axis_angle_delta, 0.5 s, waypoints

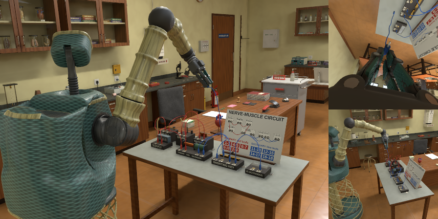R 681 -426 551, -16 -62 -77, 97 -25 0, 11. Base. Camera -933 -927 817, 87 43 -24, 43 -90 -4

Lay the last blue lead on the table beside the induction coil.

position: -1.1 -2.0 -8.3; rotation: 0.01 0.04 1.00 0.5; gripper: 0.0
base: 0.0 0.0 0.0
